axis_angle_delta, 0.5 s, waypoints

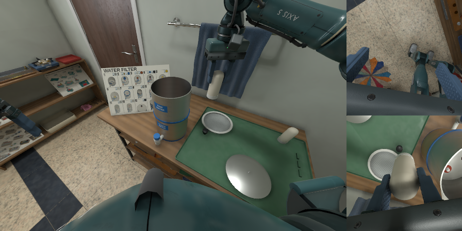R 473 -220 362, 0 0 -100, 8 100 0, 41. L 351 398 304, 1 0 -100, 18 -98 0, 110. Base. Head -8 45. Camera 110 -12 564, 70 -10 -70, -14 -99 0

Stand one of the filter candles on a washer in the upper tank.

right position: 4.1 12.5 1.8; rotation: 0.00 -0.01 1.00 20.7; gripper: 0.1
left position: 0.0 0.0 0.0
base: 0.0 0.0 0.0
head: 0.1 0.0
